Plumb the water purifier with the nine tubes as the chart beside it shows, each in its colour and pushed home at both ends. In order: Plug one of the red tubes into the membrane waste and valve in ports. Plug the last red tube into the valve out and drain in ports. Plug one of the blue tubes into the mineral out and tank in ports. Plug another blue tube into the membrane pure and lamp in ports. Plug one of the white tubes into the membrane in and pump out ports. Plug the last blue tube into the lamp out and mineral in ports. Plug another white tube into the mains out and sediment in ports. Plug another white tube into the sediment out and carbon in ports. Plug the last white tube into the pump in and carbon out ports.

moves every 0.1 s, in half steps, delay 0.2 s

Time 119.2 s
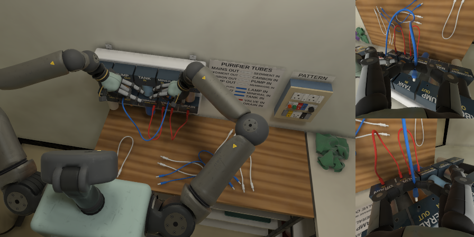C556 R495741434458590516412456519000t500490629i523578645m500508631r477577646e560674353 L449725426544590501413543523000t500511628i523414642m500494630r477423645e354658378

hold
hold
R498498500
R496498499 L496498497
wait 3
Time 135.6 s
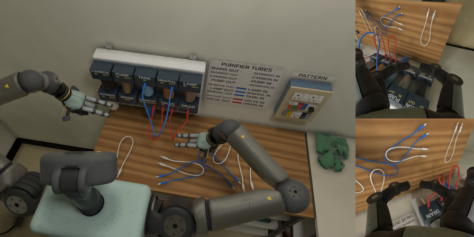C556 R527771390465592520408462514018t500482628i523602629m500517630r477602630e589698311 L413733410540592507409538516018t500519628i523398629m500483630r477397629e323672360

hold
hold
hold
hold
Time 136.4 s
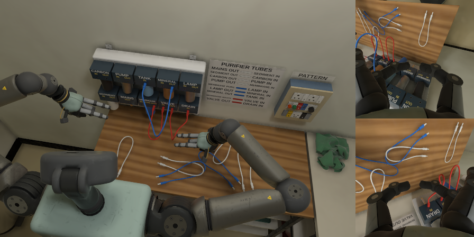C556 R528771390466592520408463515018t500482628i523602629m500517630r477602630e589698311 L412734409539592507409538515018t500519628i523398629m500483630r477397629e322672359

B500459499
B500451499
B500445499
B500440499
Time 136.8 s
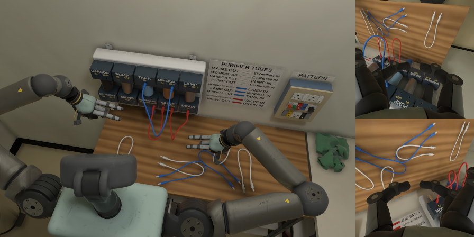C556 R543771387466592520408463515018t500482628i523602629m500517630r477602630e602698308 L427734406539592507409538515018t500519628i523398629m500483630r477397629e335672358

B500437500
B499436500
B499435499
B500437499
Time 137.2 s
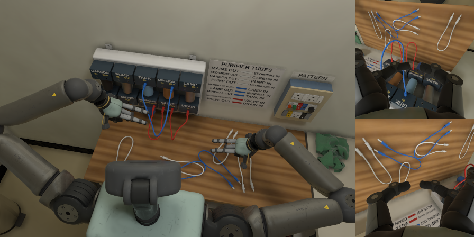C556 R570771383466592520408463515018t500482628i523602629m500517630r477602630e627698304 L454734402539592507409538515018t500519628i523398629m500483630r477397629e361672353

B500441499
B500447499
B500454499
B500462500
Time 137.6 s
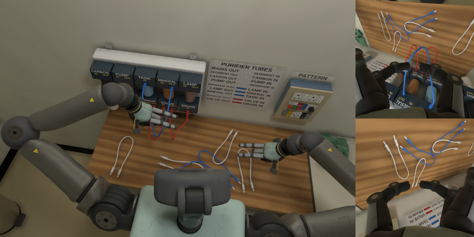C556 R598771378465592520409462515018t500482628i523602629m500517630r477602630e655698299 L482734397539592507408537516018t500519628i523398629m500483630r477397629e389672349

B500471500
B500482500
B500492499
hold
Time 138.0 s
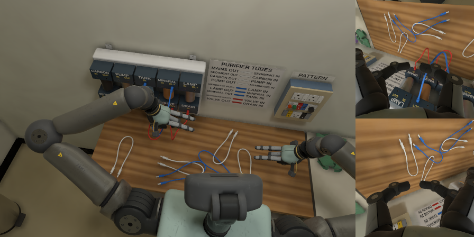C556 R613771375465592520409462515018t500482628i523602629m500517630r477602630e672698296 L498734395539592507409537516018t500519628i523398629m500483630r477397629e406673346

hold
hold
hold
hold
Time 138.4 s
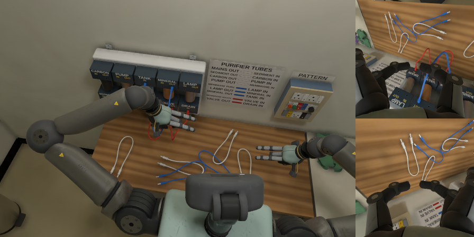C556 R613771375466592520409463515018t500482628i523602629m500517630r477602630e674698295 L497734395539592507409538516018t500519628i523398629m500483630r477397629e408673346

R505500495502500502500 L515512495502510500500
R506498493501500504500 L528528494504520501500
R506498491501500506500 L540542492506528499500
R508498491501500506500 L551550490506534499500
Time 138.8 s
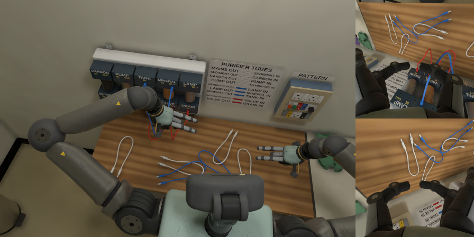C556 R614771374465591520409461515018t500482628i523602629m500517630r477602630e674698294 L500736394539592506410537521018t500519628i523398629m500483630r477397629e408672347

R510500490501500506500 L553552489506536499500
R512500490502500509500 L553552489506538499500e546494544
R512500490502500509500 L553552489508538500500
R511498488500500508500 L553552489508536500500
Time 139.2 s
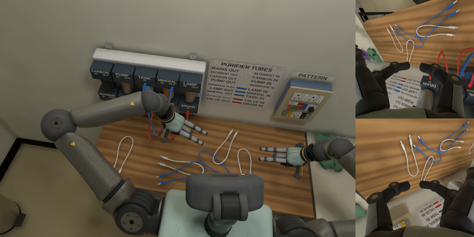C556 R616771373460589521411457515018t500482628i523602629m500517630r477602630e675701290 L511747393539592500418535545018t500519628i523398629m500483630r477397629e415672355

R509498488500500508500 L553554489506536499500
R508498491503500507500 L551552490506536499500
R508500491503500507500 L551552490506536499500
R510500490500500508500 L553552491508536500500e569506543
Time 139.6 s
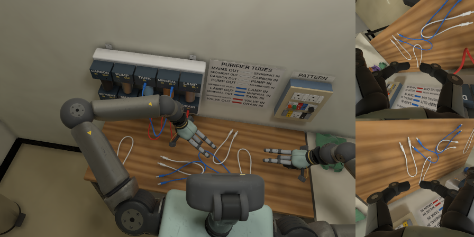C556 R619771371454586522414451514018t500482628i523602629m500517630r477602630e676705285 L524759391538592494434532568018t500519628i523398629m500483630r477397629e427672366

R511498488500500508500 L553552489508536500500e573506540
R511498488502500509500 L553552491508538500500e574514538
R508498489503500507500 L551552490506538499500e574520536
R508498491501500506500 L551554488506536499500e577520532
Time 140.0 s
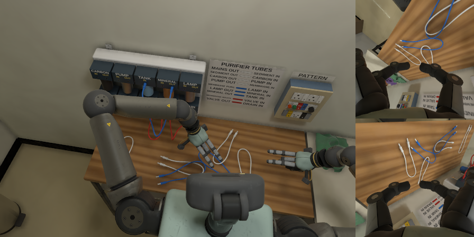C556 R621771369449583523417445514018t500482628i523602629m500517630r477602630e676708280 L536771389535593488456527585018t500519628i523398629m500483630r477397629e442674375

R508498491500500508500 L551552490506536499500
R508500489502500509500 L551552490508536500500
R508500489503500507500 L553552489508536500500
R508498489501500506500 L553552489508536500500
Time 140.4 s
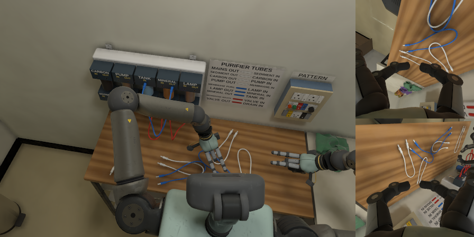C556 R624771367444579524421440513018t500482628i523602629m500517630r477602630e676711276 L548784388530594483482523596018t500519628i523398629m500483630r477397629e459678382

R508498489500500508500 L553552491506536499500
R508498489502500509500 L551552490506536499500
R508500489501500506500 L551552488508536500500e588528498
R508500489501500506500 L553552489508536500500e590528492
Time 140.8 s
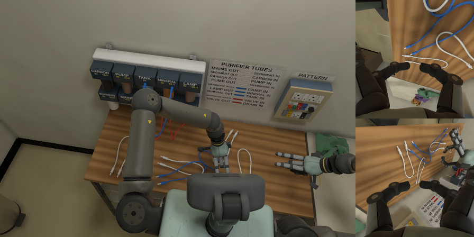C556 R626772365439576525425435513018t500482628i523602629m500517630r477602630e675714273 L560796386525595480509518598018t500519628i523398629m500483630r477397629e477684386

R508500489502500509500 L553552491508536500500e588532488
R508498489502500509500 L551550490506534499500e578542488
R506498491 L539538492506526499500e553546493
R501498494499500504500 L524526495504518499500e531540496
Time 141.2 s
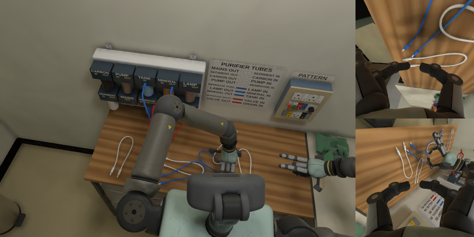C556 R628772364435571525429431512018t500482628i523602629m500517630r477602630e675716269 L572808384519596479537513592018t500519628i523398629m500483630r477397629e496691385

L511512496502510498500e512528501
Le502518502
R498498498
L498498498
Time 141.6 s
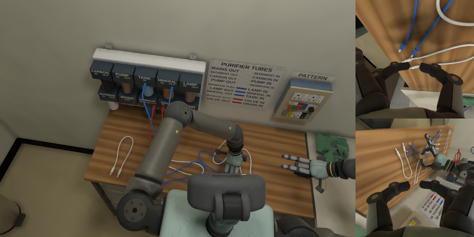C556 R629772363433570525431429512018t500482628i523602629m500517630r477602630e675717268 L577813383517596479547511587018t500519628i523398629m500483630r477397629e504699384

hold
hold
hold
hold
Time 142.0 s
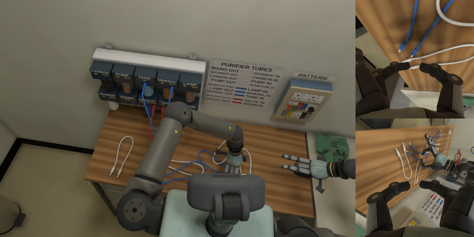C556 R629772363433570525431429512018t500482628i523602629m500517630r477602630e675717268 L578813383517596480547510588018t500519628i523398629m500483630r477397629e503699384

R494496499 L496498499
L496498501
L496498499
R496498499
hold
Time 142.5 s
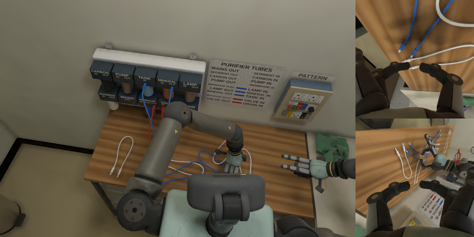C556 R629772363433570525431429512018t500482628i523602629m500517630r477602630e675717268 L577813384517596480547510588018t500519628i523398629m500483630r477397629e503699384

hold
L504516493
L511532488e517538497
L513536486500502500500e517550497
R498498498 L512528490
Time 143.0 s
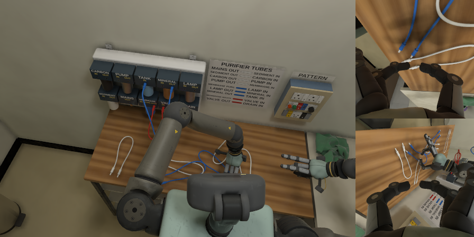C556 R629772363433570525431429512018t500482628i523602629m500517630r477602630e675717268 L578814383517596480547510588018t500519628i523398629m500483630r477397629e504701384

L506516493
hold
hold
L498498500
